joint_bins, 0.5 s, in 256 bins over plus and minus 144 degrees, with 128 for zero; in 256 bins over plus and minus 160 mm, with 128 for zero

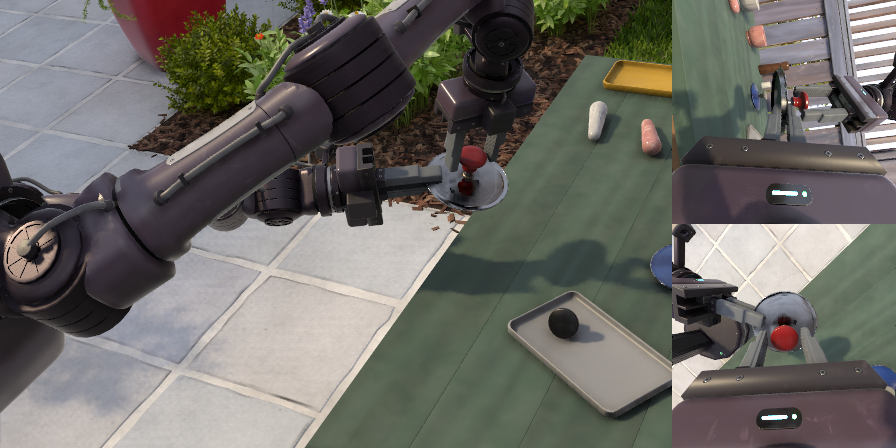R joints 124 43 -137 62 -69 46 -122, 605 -379 984, 11 28 -95, 79 -61 -9, 46. L joints 49 -8 -68 59 -1 3 -62, 590 -329 949, 46 -89 2, -21 -9 97, 8. Torso joints 654. Camera -381 -838 1662, 67 47 -57, 49 -86 -13

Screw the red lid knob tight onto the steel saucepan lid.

128 128 127 128 129 129 102 85 128 128 128 128 128 128 128 0 128
